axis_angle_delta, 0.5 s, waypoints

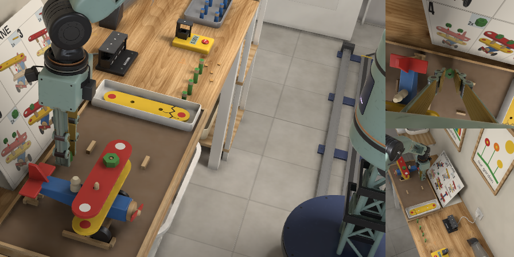R 805 560 78, 1 1 -100, 7 -100 -1, 28. Camera 352 1591 1076, 13 -77 -63, -96 -25 12

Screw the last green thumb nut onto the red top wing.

position: 0.0 0.0 6.2; rotation: -0.02 0.01 1.00 35.4; gripper: 1.7
